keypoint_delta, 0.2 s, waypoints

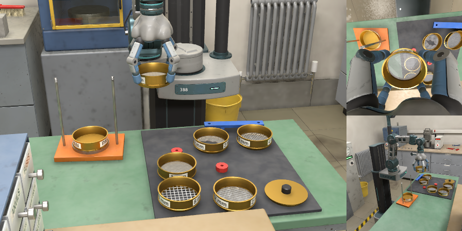R -56 435 1139, 0 100 0, 74 -1 -67, 101, tips 0 -60 157, 61 0 158, 0 60 157, -59 0 158. Base. Camera 707, 0 45 89, 100 0 0

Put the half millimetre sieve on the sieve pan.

R448478511511499490489501510t500515498i475500496m500476496r525500496 B500500500
